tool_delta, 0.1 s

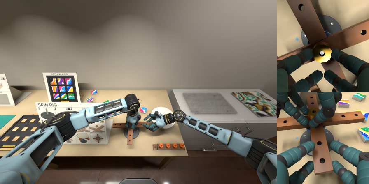R 57 585 313, -81 57 12, 15 0 99, 22, tips 19 -19 131, 19 19 131, -19 20 131, -19 -20 131. L -34 575 303, -1 100 0, 42 0 91, 24, tips 19 19 131, 19 -21 131, -19 -8 127, -19 9 128. Base. Head 0 43. Camera 698, 0 68 73, 100 0 0

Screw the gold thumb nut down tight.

R500501500500500500501t500500500i500500500m500473488r500527488 L504489501501499575485t500492498i500512496m500497501r500503501
